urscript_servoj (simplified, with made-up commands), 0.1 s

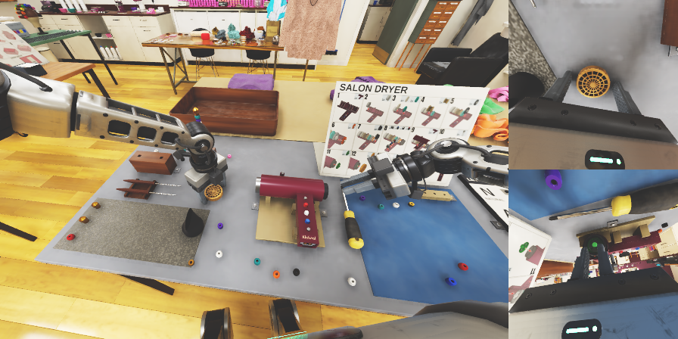R joints 63 89 -88 104 -42 51 92, 372 -310 71, 20 73 -66, -96 27 0, 16. L joints 101 16 -128 89 -77 55 112, 453 76 11, 0 0 -100, 72 -70 0, 75. Torso joints 386. Base. Head -8 47. Camera 119 -11 456, 68 -9 -73, -13 -99 0
right: servoj([1.1007, 1.5504, -1.5296, 1.8237, -0.7315, 0.8834, 1.6046])
right: rq_move(217)
left: servoj([1.7595, 0.2707, -2.2398, 1.5619, -1.3467, 0.9673, 1.9576])
left: rq_move(82)
set_torso([0.386])
set_base([0.000, 0.000, 0.0000])
set_head([-0.1350, 0.8207])

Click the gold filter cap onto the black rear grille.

left: servoj([1.7574, 0.2697, -2.2377, 1.5557, -1.3395, 0.9725, 1.9556])
left: rq_move(121)
set_base([0.000, 0.000, 0.0004])
